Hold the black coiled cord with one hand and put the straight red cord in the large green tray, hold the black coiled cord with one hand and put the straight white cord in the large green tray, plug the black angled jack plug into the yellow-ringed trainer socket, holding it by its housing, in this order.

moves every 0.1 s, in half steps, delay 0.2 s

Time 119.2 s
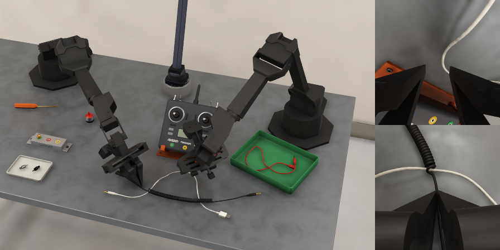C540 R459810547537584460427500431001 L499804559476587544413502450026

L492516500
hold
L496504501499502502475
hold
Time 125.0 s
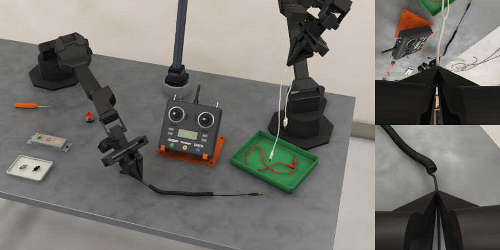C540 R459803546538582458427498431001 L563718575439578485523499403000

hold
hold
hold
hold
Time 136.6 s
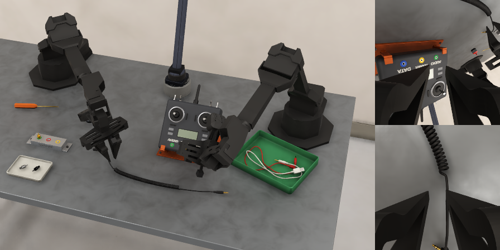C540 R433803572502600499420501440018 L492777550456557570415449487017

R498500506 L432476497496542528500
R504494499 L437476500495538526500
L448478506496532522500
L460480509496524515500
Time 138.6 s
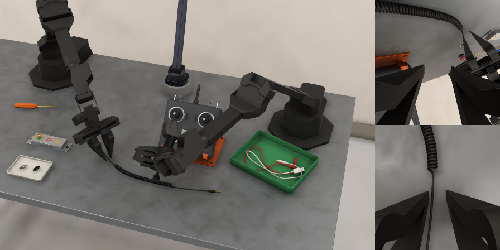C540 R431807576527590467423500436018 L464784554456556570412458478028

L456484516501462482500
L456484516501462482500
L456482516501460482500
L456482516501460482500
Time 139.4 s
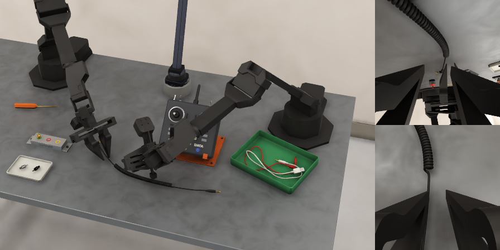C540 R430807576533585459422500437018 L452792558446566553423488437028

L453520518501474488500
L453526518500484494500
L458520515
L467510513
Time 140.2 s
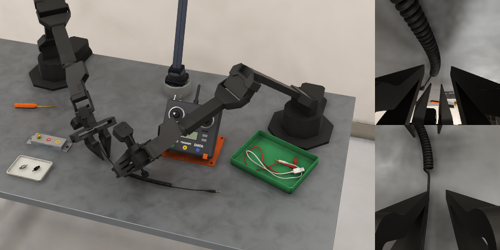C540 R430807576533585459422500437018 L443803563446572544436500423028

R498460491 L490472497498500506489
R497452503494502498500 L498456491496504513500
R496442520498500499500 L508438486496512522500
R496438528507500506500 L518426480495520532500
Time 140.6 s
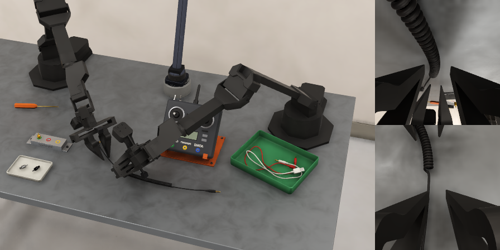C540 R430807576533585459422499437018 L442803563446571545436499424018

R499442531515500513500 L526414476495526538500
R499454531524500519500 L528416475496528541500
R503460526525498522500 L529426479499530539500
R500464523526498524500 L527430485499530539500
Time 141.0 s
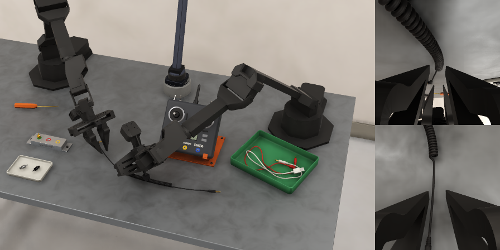C540 R428804582526591468421501439018 L447799561443564552426488434017

R497472524528498525500 L527432485499532539500
R494480527532500526500 L527434485498532541500
R494480527532500526500 L526436483498532541500
R494478527532500526500 L526442483499532539500
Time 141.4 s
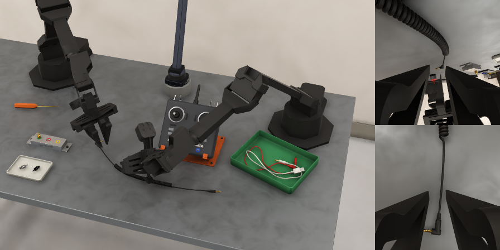C540 R426802588513598486421501439018 L452793560443553563419474448017

R497480526530500525500 L528444483499532539500
R500490521524500519500 L528444483499534539500
R503500511515500513500 L530444484498534541500
R506500502 L530444484498534541500
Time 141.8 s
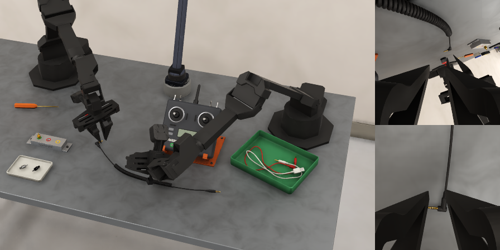C540 R424801593498600505421501439018 L457788558446542573417458463017

R507494496 L532444484498534541500
L532442484499534539500
L532442484499534539500
L532446484499532539500
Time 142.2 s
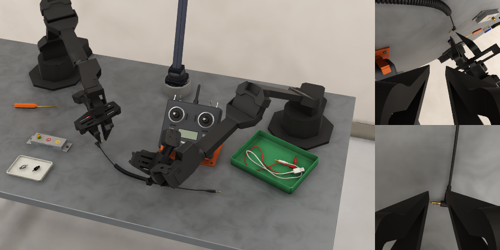C540 R423804594494599509420501439018 L462783557454532583421442479017

L529448486498528537500
L524454488497522530500
L517460490497516524500
L510468493497510518500
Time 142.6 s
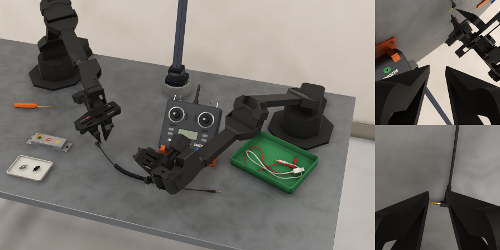C540 R423804594494599509420501439018 L467778555464525590429430491017

hold
hold
hold
R493496488
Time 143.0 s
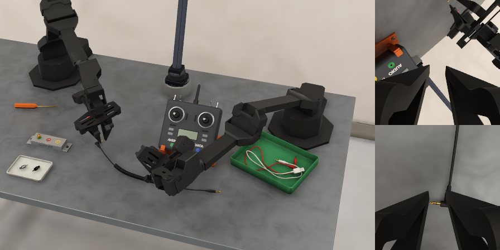C540 R423804594494599509420501439018 L468776555467523592433426494017

R480508482498500499500
R474520482
R473528484
R482522489
R492516491
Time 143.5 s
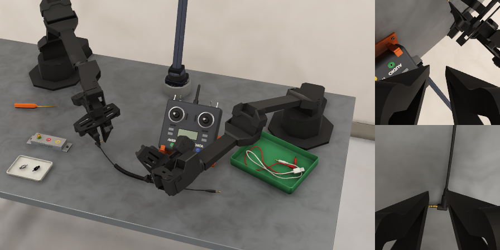C540 R421806593494599509421501439018 L468776555467523592433426494017

hold
R497500495498500499482
hold
hold
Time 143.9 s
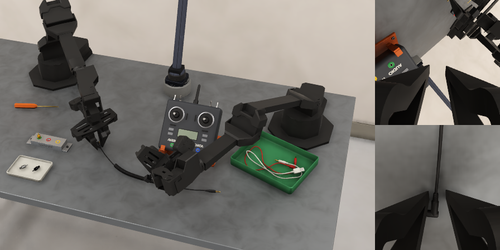C540 R420809592494599509420501439016 L468776555467523592433426494017

hold
hold
hold
R506458493495498496500
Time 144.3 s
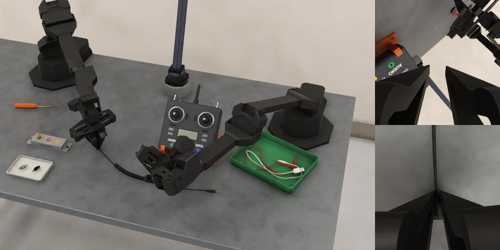C540 R419809591494599509420500440004 L468776555467523592433426494017

R506418485489500495500 L502478494
R508384486487498494500
R514360481486496492500 L502478494498500506500
R521368485484490491500
R529388488484482489500
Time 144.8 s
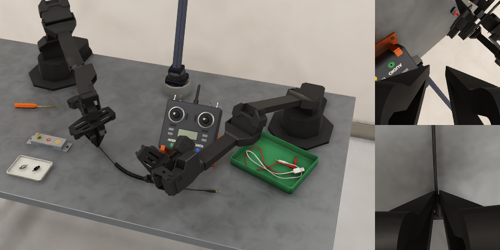C540 R419802591494600508420500440004 L468776555467523592433426494017

R537410486481472486500 L499478496496500505500
R546428484480464484500
R549440481476458483500
R552446480474456482500
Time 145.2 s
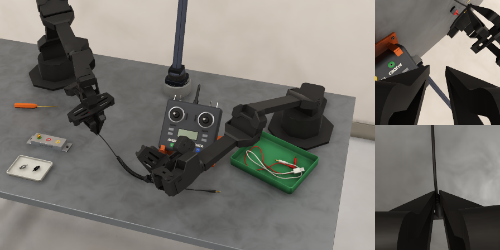C540 R422791590497600504427501432004 L468776554467523592433426494017

R552448478475456480500
R552450480475456480500 L501480498
R552450480475456480500
R552448478475456480500
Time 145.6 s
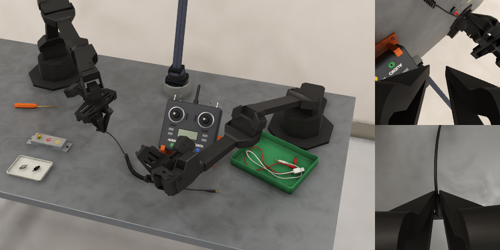C540 R428789588505600496445499416004 L468776554467523592433426495017

R554452480476456483500
R554456480476456483500
R556458479476456481500
R557462477476458481500
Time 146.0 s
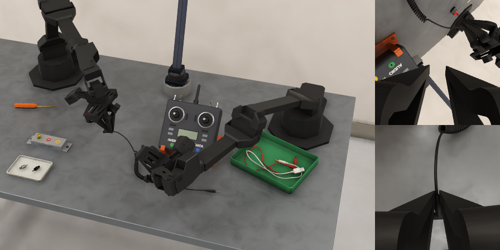C540 R435787585515598490467495406004 L468776554467523592433426495017

R553464476476458481500
R553470476478458481500
R551472475478458481500
R549470475480458482500
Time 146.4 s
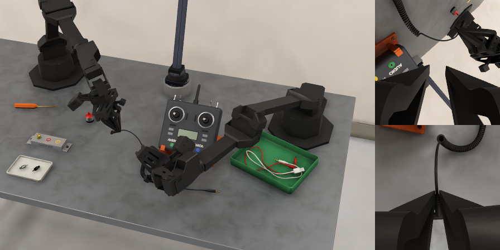C540 R442785583526595485490487401004 L468776554467523592433426495017

R547468474480458482500
R545466474478460481500
R543466473478460481500
R541466473478460481500
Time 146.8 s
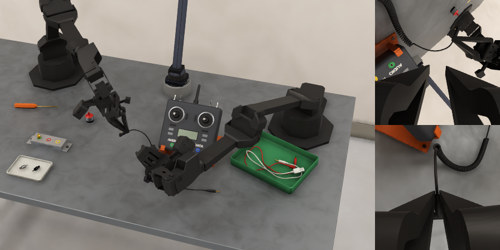C540 R449784580537592486514479403004 L468776554467523592433426495017

R541464474480460482500
R541464474480460482500
R540462476481460480500
R540462476481460480500 L499478502
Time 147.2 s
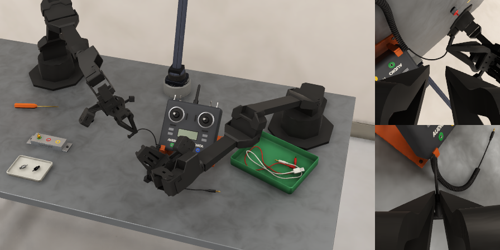C540 R456783578548587488535469412004 L468776554467523592433426495017

R538462478480462482500 L498474520496502505500
R533464479482466482500 L496468543493504504500
R528466481484472485500 L491458558
R522466483487478488500 L486456563
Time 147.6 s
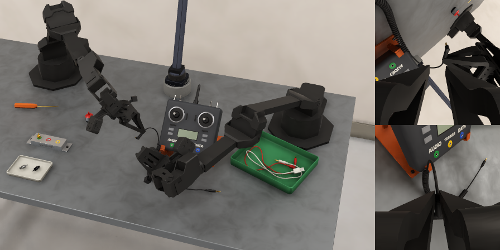C540 R462781576557582493551458425004 L468779555467522592432427493017

R512468487 L488464547
L495468526494502507500
hold
hold
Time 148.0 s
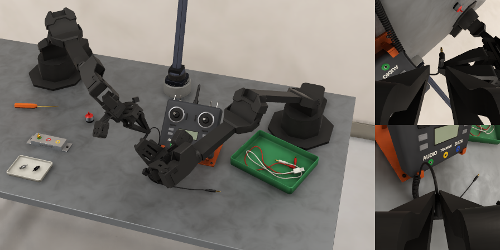C540 R465780575561579497557453433004 L467778563469524592432427496017

hold
hold
hold
hold
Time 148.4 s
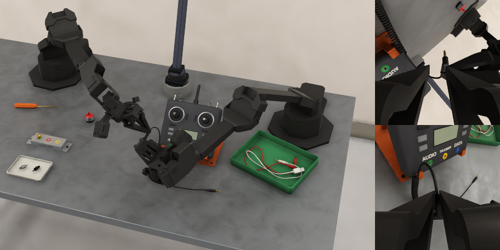C540 R465780575561579497558453433004 L467778564469524592432427496017

hold
hold
hold
hold
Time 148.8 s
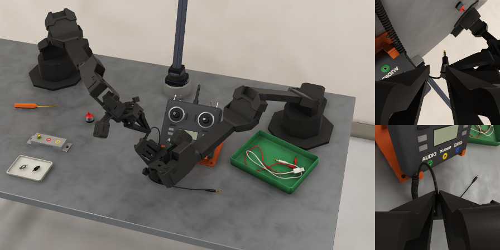C540 R465780575561579497558453433004 L467778564469524592432427496017

hold
hold
hold
hold
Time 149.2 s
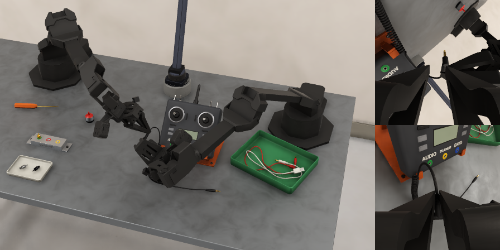C540 R465780575561579497558453433004 L467778564469524592432427496017

hold
hold
hold
hold
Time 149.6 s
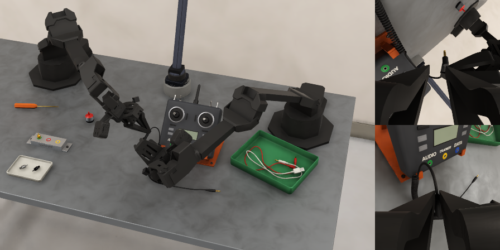C540 R465780575561579497558453433004 L467778564469524592432427496017

hold
hold
L493456510
L488454521495498511500
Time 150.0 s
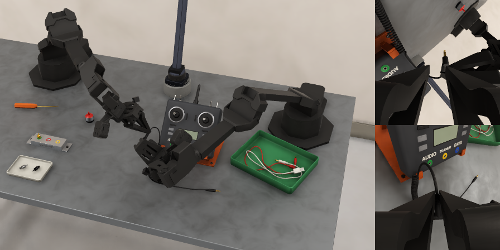C540 R465780575561579497558453433004 L467778564469524592432427496017

L482452532
L481452538
L483456537
L487460530
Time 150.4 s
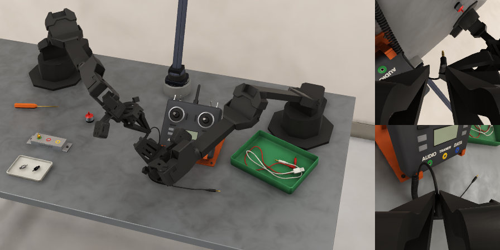C540 R465780575561579497558453433004 L465778566468524592432426495017

L490462520
L494462513
hold
hold
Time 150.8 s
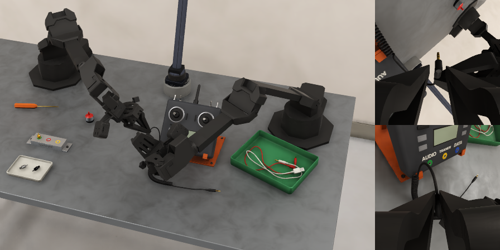C540 R465780575561579497558453433004 L464778570468524592432426496017

hold
hold
hold
hold
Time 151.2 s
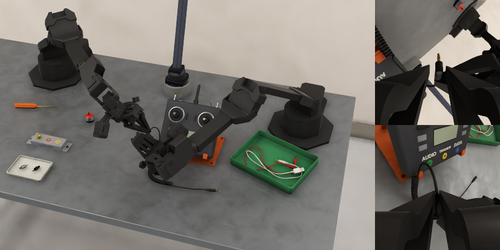C540 R465780575561579497558453433004 L464778570468524592432426495017

L493470504496502507500
L490478505498502506500
L490470507498502508500
L491464510498502508500
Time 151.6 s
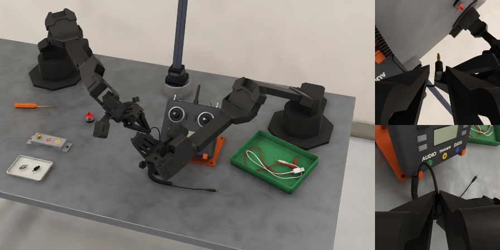C540 R465780575561579497558453433004 L463778570468524592433426496017

L493462508498502508483
hold
hold
hold
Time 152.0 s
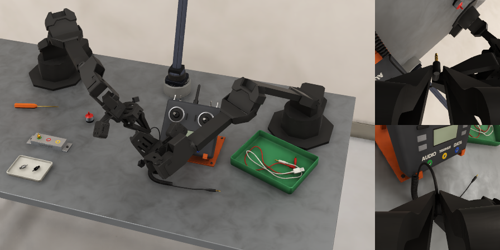C540 R465780574562579497557453433004 L463778571469524592433426496008

hold
hold
R502476492495500496510
R502476492495500496508
hold
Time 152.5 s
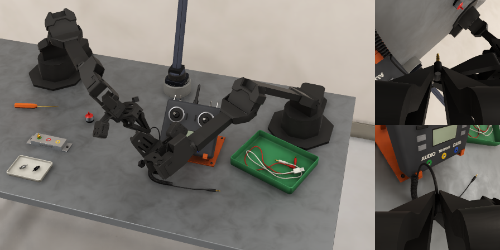C540 R465780574562579497557453433004 L463778571469524592433426496007

hold
L495466503496500507500
hold
R495458494493500496540
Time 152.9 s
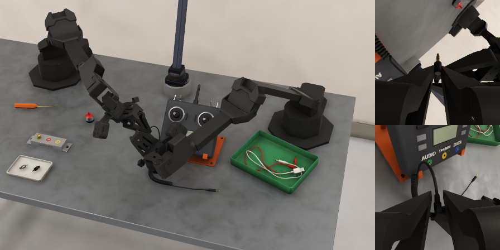C540 R465780574562579497557453433012 L463777571469523592433426496007

R482432497492500493540
R471434506498496493540 L499466504495500503500
R462460516510492495537 L501466504496498493500
R460490530520486495500 L505466506495494480500
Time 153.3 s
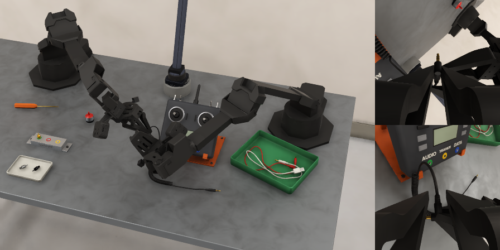C540 R465780575562579498558453433027 L463777571468523592433426496007

R461512541526482497500 L506468508496492472500
R466522546530478496500 L505466510496490465500
R470528545530478496500 L505470512494490463500
R474524540526482495500 L504470514495490461500
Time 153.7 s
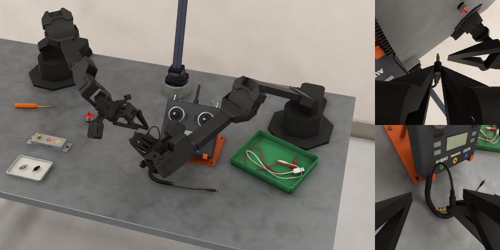C540 R459781580562578512563461433060 L464778571469528591423436493007

R478514531520486495500 L504470514495490461500
R486506521514490496500 L505472512497488462500
L505472512497488462500
L505472510495486461500
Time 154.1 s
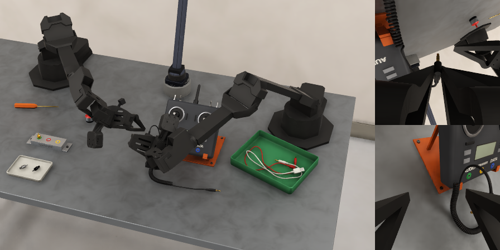C540 R455786587560574530569470434060 L465780572472535589410459488007

L505470510495486461500
R497484495 L505470510494486463500
L505472510494484463500
L505472510494484463500
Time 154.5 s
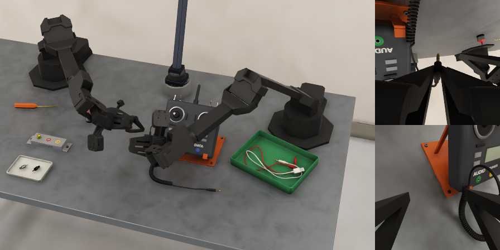C540 R454788588559573533571472435060 L466781573475542587403484480007

L505472510492482462500
L507472510492482462500
L508472509492482464500
L508472507492482464500
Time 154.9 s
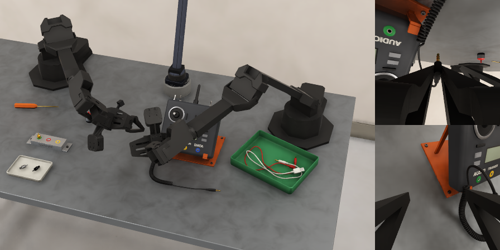C540 R454788588559573533571472435060 L467783574478549584405508470007

L507472506492480464500
L507472506492480464500
L507472506492478464500
L507470506491478466500
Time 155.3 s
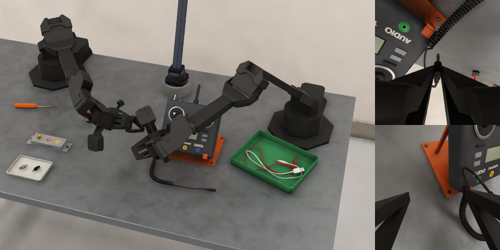C540 R454788588559573533571472435060 L469784574482555581414531460007

L509470505489478466500
L509470505489478468500
L509472505489476468500
L508472502489474468500
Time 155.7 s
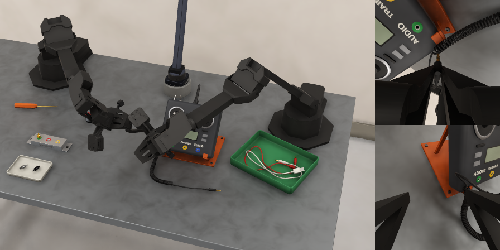C540 R454788588559573533571472435060 L471785575485562577429548448007

L508472502489474468500
L508472502488474469500
L510472503486474469500
L508470502486474469500
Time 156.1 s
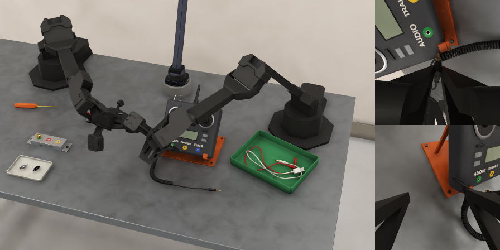C540 R454788588559573533571472435060 L473786574489567573451560437007

L508470500486472469500
L508472500486472471500
L511472499485470473500
L511472499485470473500
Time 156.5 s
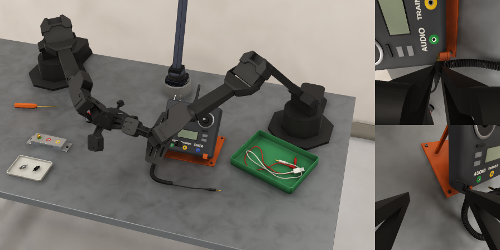C540 R454788588559573533571472435060 L475787574493573568475565428007

L511470499485470473500
L509470498485470473500
L509470498484468475500
L509470498483468474500
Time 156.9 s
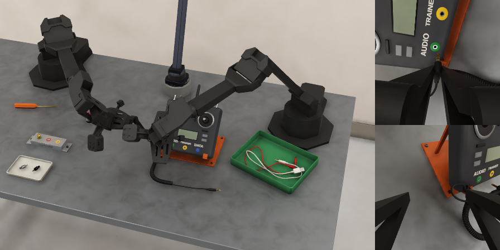C540 R454788588559573533571472435060 L477788573497578562501563422007

L509470498482468476500
L509470496482468476500
L509470496481466478500
L509468496481466478500
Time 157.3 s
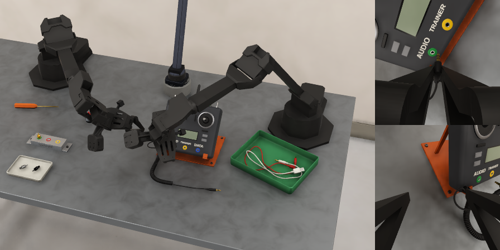C540 R454788588559573533571472435060 L479788572500583556527554420007

L510468495481466478500
L510468495481466480500
L512468495481466480500
L512468495480464482500
